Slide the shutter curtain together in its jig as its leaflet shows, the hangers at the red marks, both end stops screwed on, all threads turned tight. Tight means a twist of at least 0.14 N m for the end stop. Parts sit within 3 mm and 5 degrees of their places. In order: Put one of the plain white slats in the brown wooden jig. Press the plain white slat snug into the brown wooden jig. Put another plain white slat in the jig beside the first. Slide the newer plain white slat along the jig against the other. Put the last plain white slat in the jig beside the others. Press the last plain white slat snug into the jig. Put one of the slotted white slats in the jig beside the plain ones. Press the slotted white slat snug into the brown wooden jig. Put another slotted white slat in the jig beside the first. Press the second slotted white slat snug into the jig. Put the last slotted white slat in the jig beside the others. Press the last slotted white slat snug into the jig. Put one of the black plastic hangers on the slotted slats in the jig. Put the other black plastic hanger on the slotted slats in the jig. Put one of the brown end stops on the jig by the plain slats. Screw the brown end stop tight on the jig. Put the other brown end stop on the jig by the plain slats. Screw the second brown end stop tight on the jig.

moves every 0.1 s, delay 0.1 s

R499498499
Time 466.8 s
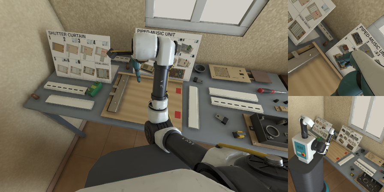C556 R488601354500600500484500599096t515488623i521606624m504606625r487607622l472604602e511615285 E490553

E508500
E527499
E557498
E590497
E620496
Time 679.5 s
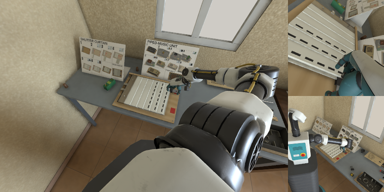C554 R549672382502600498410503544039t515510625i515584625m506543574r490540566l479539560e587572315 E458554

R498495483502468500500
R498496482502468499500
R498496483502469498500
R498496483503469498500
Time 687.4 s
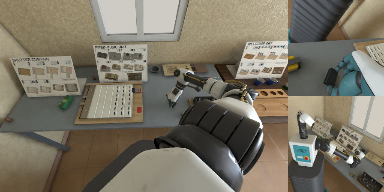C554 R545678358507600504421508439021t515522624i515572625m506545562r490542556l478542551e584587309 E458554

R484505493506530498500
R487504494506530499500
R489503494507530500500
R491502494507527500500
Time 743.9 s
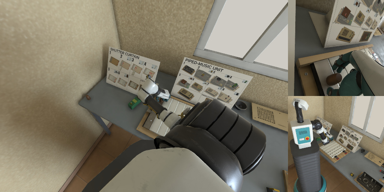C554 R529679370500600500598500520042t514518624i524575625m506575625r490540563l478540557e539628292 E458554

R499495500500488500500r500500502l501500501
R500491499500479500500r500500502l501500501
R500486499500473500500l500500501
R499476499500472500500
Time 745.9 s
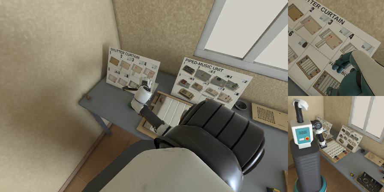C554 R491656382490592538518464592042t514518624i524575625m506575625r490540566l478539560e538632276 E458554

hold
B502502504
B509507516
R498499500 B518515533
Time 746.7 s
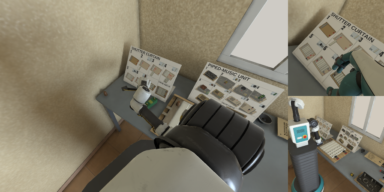C554 R490656382490592538518464591042t514518624i524575625m506575625r490540566l478539560e536632276 E458554

B534531565
B529526555
B521519540
B512511523
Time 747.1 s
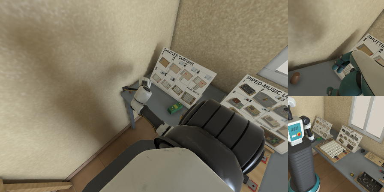C555 R492656382491592538518464592042t514518624i524575625m506575625r490540566l478539560e542632275 E458554

hold
hold
hold
R498499500500499500500
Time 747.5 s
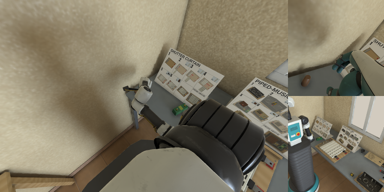C554 R492656382490592538519464591042t515518624i524575625m506575625r490540566l478539560e538632276 E458554

hold
hold
hold
hold
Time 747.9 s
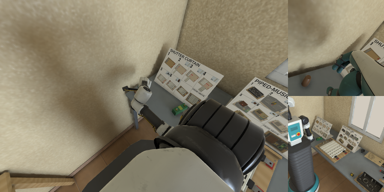C554 R491656382490592538518464592042t515518624i524575625m506575625r490540566l478539560e538632276 E458554

hold
R495503502502496499500t500496500i500504500m500504500
R489508506504491498500
R484514510505486497500
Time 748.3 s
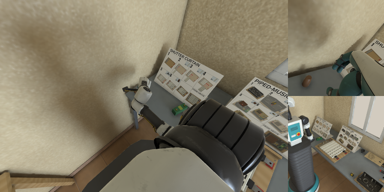C554 R489657383489591539514462592046t514517624i524577625m506577625r490540566l478539560e538632276 E458554

R482518513506483496500
R484517511505485496500
R488512508504489497500
R489511506503491498500
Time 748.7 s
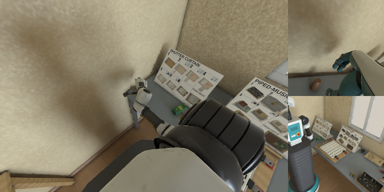C554 R483664388486589543493456590049t514515624i524579625m506579625r490540566l478539560e537632279 E458554

R490511506503491498500
R493507504
hold
hold
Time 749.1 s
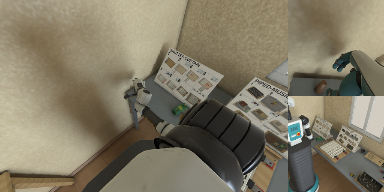C554 R480668390484588544484453587049t514515624i524579625m506579625r490540566l478539560e536632281 E458554

hold
R499502503495500497500t501504500i500499500m500499500
R498507508488500495500t501510499i500495499m500495499r500500498l501500499
R495513513480500492500t501504500i500498500m500498500r500500499l501500500
R494518516474500490500t501510499i500494500m500494499r500500498l500500498
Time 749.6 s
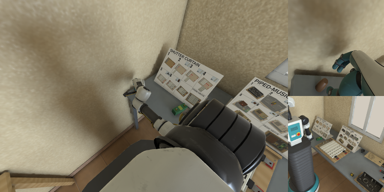C554 R480671392488593534482464591040t515521624i524576625m506576625r490540565l479539559e533631284 E458554

R493518516475499491500t500497501i500500501m500500501r500500501l500500501
R495517512479499492500l500500501
R498517505487500495500i500502500
R499515501
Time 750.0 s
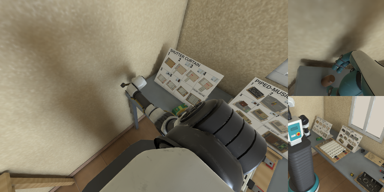C554 R478679396499600502479498598041t515520624i524575626m506576626r490540566l479539560e522627298 E458554

R500516498499500499500
R500512499t500506500i500495500m500494500
R500507499
R500502499i500495500m500494500
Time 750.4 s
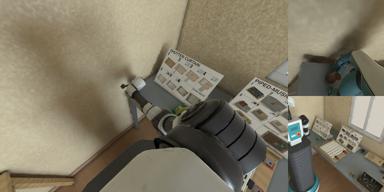C554 R478686396501600500479500598033t515523625i524572625m506571626r490540566l479539560e518625301 E458554

Rt500505500i500495500m500494500
Ri500495500m500494500
Rt500504500i500495500m500494499
Rt500505500i500495500m500494500
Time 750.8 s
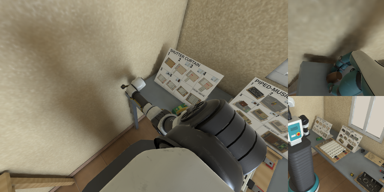C554 R478686396501600500479500598024t515527625i524567626m506565626r490540566l479539560e518625301 E458554

Rt499500500i500494500m500499500
Rt500505498i500498499m500498498
Rt501514496i499495498m500494497r500500498l500500498
Rt502518495i499495498m500493497r500500497l501500497
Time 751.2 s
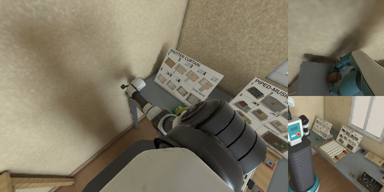C554 R478686396501600500479500598021t515527624i524564626m506563625r490540566l479539560e518625301 E458554

Rt502516496i499493498r500500497
R500497499m499492497r500500497l501501497
R500491499r500500497
R500483499502500501500r500500497l500500498
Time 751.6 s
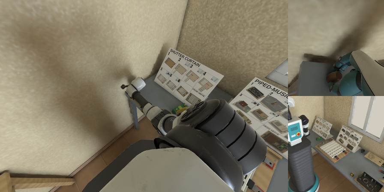C554 R478686396501600500479500598019t515529624i524564625m506563625r490540562l479540556e518625301 E458554

R500477497507500503500r500500497l500500498
R502474494513500505500
R503474491518500506500t502516495i498492497r500501498l500501498
R503476490521500507500t502518494i498491497m500491496r500501498l500501498
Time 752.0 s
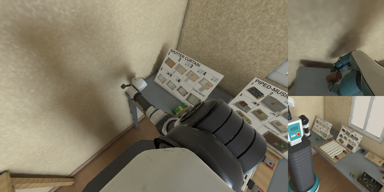C554 R479676395495599516479483596019t515529624i524564625m506563625r490540558l479540553e525629294 E458554

R502481490518500507500t502520493i498490497
R501487493513500506500t502521493i499489497m500490496r500501499l500501499
R500493497507500503500
R499497499t502517495i499491497m500491497r499501499l500501499
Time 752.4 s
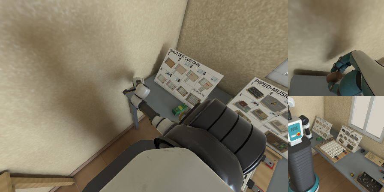C554 R479670394488593534481464591018t515530624i524564625m506563625r490541557l478541551e531631287 E458554

Rt502514496i498492498m500493497r499501499
Rr500501499
R500498499500499500500
R502496496501495498500r500501500
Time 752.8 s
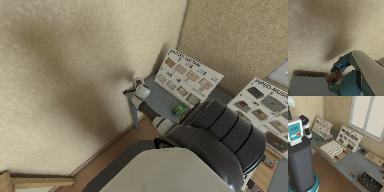C554 R479670394488593535481463591019t516529624i524564625m506563625r490542556l478542551e532631286 E458554

R505494493501490496500
R509491490502483493500
R512489488502478491500
R510490488502480492500t501515495
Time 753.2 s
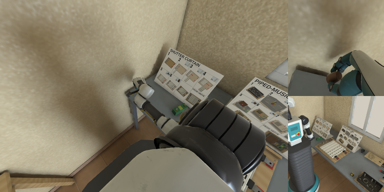C554 R483668390488593535459464584019t516529624i524564626m506563625r490543556l478542551e541630286 E458554

R507492490501484494500
R506493491501486495500t501514496
R508492491501485494500
R510491489501480492500
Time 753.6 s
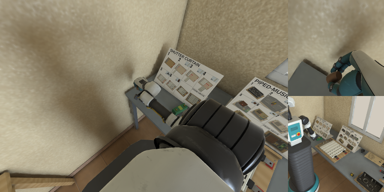C554 R485665387489593534441466573019t516529624i524564625m506563625r490543556l478542551e548628287 E458554

R512489487501475491500
R514489485501473490500t501517495i499491497
R514489484500472490500t502519494i499490497m499491497
R514489484499471490500t502521493i498489496
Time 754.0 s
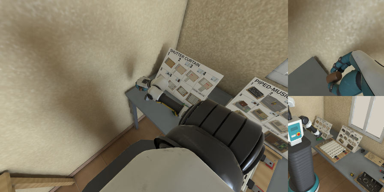C554 R491662382490594532416475548019t515529624i524564625m506563625r490543556l478542551e563620292 E458554

R514489485499472490500
R514490485498472491500m500491496
R513491485497471491500
R513491486497472491500
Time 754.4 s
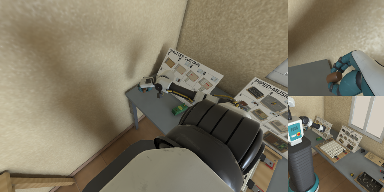C554 R497658374491596526401489505018t515529624i523564625m506562625r490543556l478542551e579599305 E458554

R514491486496472492500
R514491487495472493500
R513492487494472493500
R513493487493472494500
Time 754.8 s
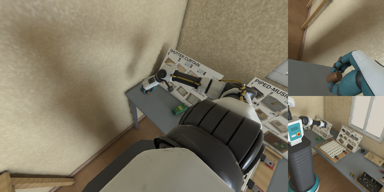C554 R503655368493598518406499467018t515529624i523564625m506562625r490543556l478542551e580590313 E458554

R513493487493473495500
R510494490494478496500
R507496493495485497500
R504498496497492498500
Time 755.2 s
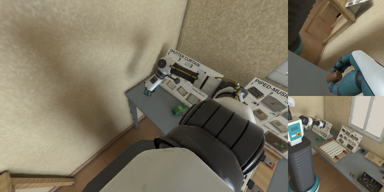C554 R507653364494599508420500440018t515529624i523564625m506562625r490543556l478542551e576592315 E458554

Rt502518495i499491497m500492497
Rt502514496i499493498m500494498
hold
Rt502515496 B499500499
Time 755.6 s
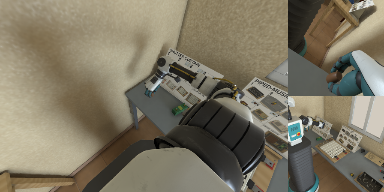C554 R508653363494600506423500437019t515529624i524564625m506562625r490543556l478542551e574594315 E458554

B494501491
B485503475
B474505458
B465507444
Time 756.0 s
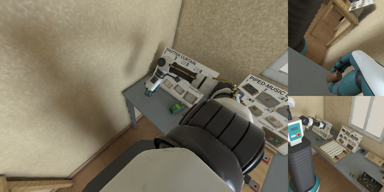C555 R509654362495600506422500437019t515529624i524564625m506562625r490543556l478542551e574594316 E458554

R503496494 B459509435
B456510429
B458509432
B464507441
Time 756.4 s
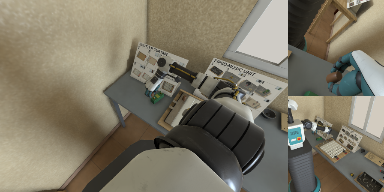C554 R507653363494600507422500437019t515529624i524564625m506562625r490543556l478542551e570593319 E458554

B471506452
B482504469
hold
hold
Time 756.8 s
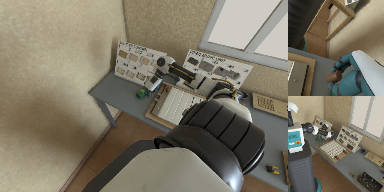C554 R507653364494600507422500437019t515529624i524564625m506562625r490543556l478542551e572595317 E458554

hold
hold
hold
hold
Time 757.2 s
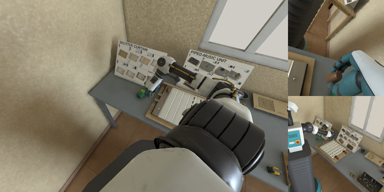C555 R508654363495600506422500437019t515529624i524564625m506562625r490543556l478542551e574594314 E458554

hold
hold
hold
R499500499
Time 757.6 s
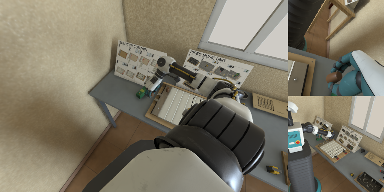C554 R508653363495600507422500437019t515529624i524564625m506562625r490543556l478542551e574594316 E458554

R503503496502496499500
R507506493505492499500
R510509492505490498500
R511511491504490498500
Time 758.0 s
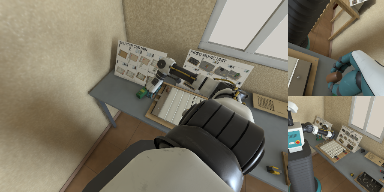C554 R510656362495599510427503432019t515529624i524564625m506562625r490543556l478542551e575594315 E458554

R511513491503489498500
R513515491501488497500
R517522489496484496500
R519527488492481496500
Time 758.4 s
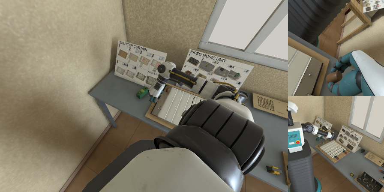C554 R515662359497599512439508421019t515529624i524564625m506562625r490543556l478542551e576596312 E458554

R515524490491484497500t501516496i498491498m500493497
R510516493492489497500t501518495i498490497m500492497
R505507496495494498500t502520494i498489497m500491496
Rt502521493i499489496
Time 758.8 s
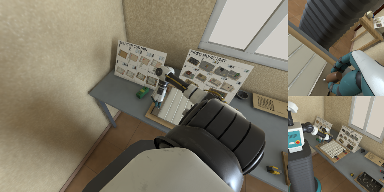C554 R522671354499600499458499409019t515529624i523564625m506562625r490543556l478542551e565607310 E458554

Rt502518495i499490497m500492497
Rt501514496i499492498m500494498
R499499499
R498505499501500500500i498492497m500493497
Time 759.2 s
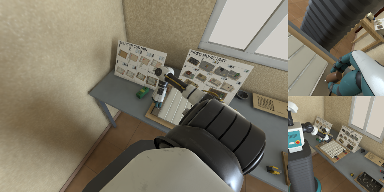C554 R522671354499600499458499409019t515529624i524564626m506563626r490543556l478542551e565608310 E458554

R498511498
R498511498
R499508499501500500500
R499506499
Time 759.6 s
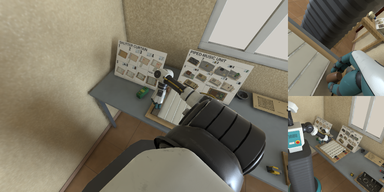C554 R521676354499600500458500409019t515529624i523564625m506562625r490543556l478542551e563610309 E458554

R500506499
R499506499
R499505499
R499503499
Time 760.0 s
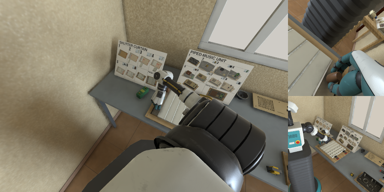C554 R521679354499600501458500409019t515529624i523564625m506562625r490543556l478542551e561611308 E458554

hold
Rt502516495
Rt502519494i499491497m500493497
R499499500500504500500t503522493i499490497m500491496
R500500500500522500500
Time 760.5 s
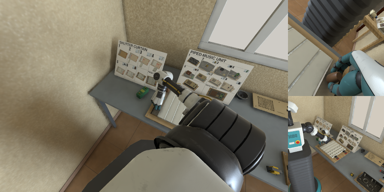C554 R521679354499600501456500410019t515529624i524563625m507562625r490543556l478542551e561612308 E458554

R500500500500542500500m499491496
R501499500500552500500t502521493
R500499500500553501500
R500499500500549501500
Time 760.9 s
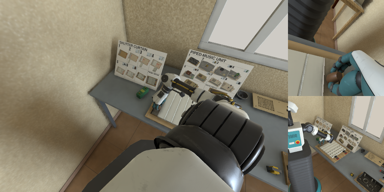C554 R521679355500600501416501446018t515530624i524564625m506562625r490543556l478542551e574603307 E458554

R500499500501542501500
R500500500501536500500
R500500500501535500500
R500499500500533500500
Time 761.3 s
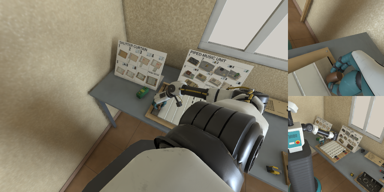C554 R522679355500600501400500501018t515530624i524564625m506562625r490543556l478542551e587589304 E458554

R500499500500530500500
R499500500500528500500t503520493i497488496m500490496
R499499500501528500500
R499499500501530500500
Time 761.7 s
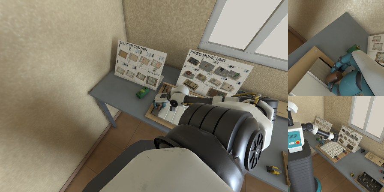C554 R522679355500600501409500542018t516530624i524564625m506562625r490543556l478542551e591589297 E458554

R500499500501532500500t502519494i498489497m500491497
R500499500501534500500t501515496i499491498m500494498
R499499500500535500500
R499500500500543500500t501517495i499490497m499492497
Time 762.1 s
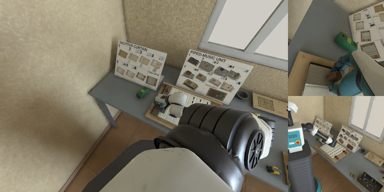C554 R522679355500600501437499578019t516529624i524564625m507563625r490543556l478542551e590599284 E458554

R500500501500553499500i498490497
R500499500501560499500
R500499500500562499500t502520494i498489497
R500500500500562499500t501521493i498489496
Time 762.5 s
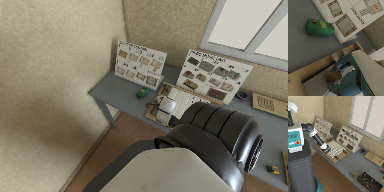C554 R522679355500600500519500598018t516529624i524564625m506561625r490543556l478542551e568622268 E458554

R500500500500562499500t500516495i498492497m500495498
R500499500500561499500t501518494i498491497m500494497
R500499500499560499500
R500499500499545499500t501508498i500496499m500497499
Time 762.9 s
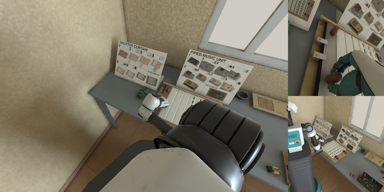C554 R522679354500600500587500549019t516528624i523563625m506561625r490543556l478542551e544632274 E458554

R500499500500521499500t501500500i500501500m500501500
Rt501498500i500503500m500503500
Rt501496500i500505500m500505500
Rm500504500
